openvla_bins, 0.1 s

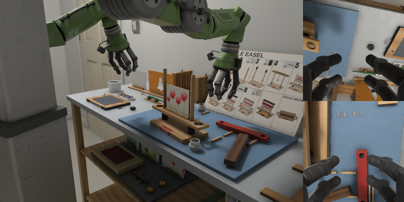R 249 -25 900, -11 95 28, 80 -8 60, 41, tips 18 -29 147, 18 29 147, -18 29 147, -18 -29 147. L -103 -126 1012, 25 82 51, -73 -18 66, 36, tips 19 26 147, 18 -26 147, -18 -26 146, -18 26 147. Base. Camera 381, -2 -96 -29

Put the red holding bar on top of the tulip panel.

136 141 126 123 126 127 84 128 128 128 128 128 128 128 128 128 128 128 128 128 128 128 128 128 128 74 128 128 128 128 128 128 128 128 128 128 128 128 128 128 128
